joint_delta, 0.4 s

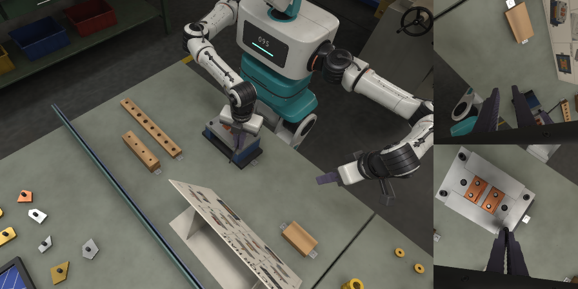R joints 98 -16 -91 65 101 -92 57, 399 152 126, -4 -1 -100, -39 92 1, 6. L joints 70 93 -51 95 118 -106 -99, 340 449 208, 0 -42 -91, 94 -31 14, 26. Torso joints 360. Base. Camera 869 543 983, -39 -42 -82, -74 67 1

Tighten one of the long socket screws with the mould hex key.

R500504500505501502541494 L500501500500500500500500 B500500500
